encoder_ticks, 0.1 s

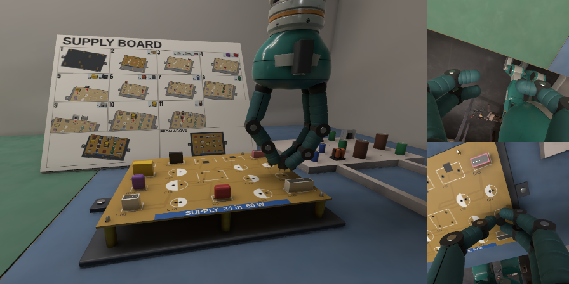R joints 116 72 -82 126 -83 81 4, 415 -159 63, 0 0 -100, -26 -97 0, 4, tips 0 -10 146, 12 10 146, -12 10 147. L joints 85 131 -32 141 -49 88 -30, 272 326 202, 0 1 -100, 28 -96 -1, 43, tips 0 31 130, 12 -29 130, -12 -29 131. Torso joints 377. Base. Head -11 15. Camera 186 -18 149, 95 -19 -26, -19 -98 0
3365,2869,1114,3483,1105,2970,2095,4,0,-10,146,12,10,146,-12,10,147,3016,3535,1684,3649,1494,3048,1705,43,0,31,130,12,-29,130,-12,-29,131,377,0,0,2048,1920,2220

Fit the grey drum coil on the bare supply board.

3363,2870,1114,3482,1106,2970,2084,0,0,-6,144,12,7,145,-12,6,145,3016,3535,1684,3649,1494,3048,1705,43,0,31,130,12,-29,130,-12,-29,131,377,0,0,2048,1918,2221
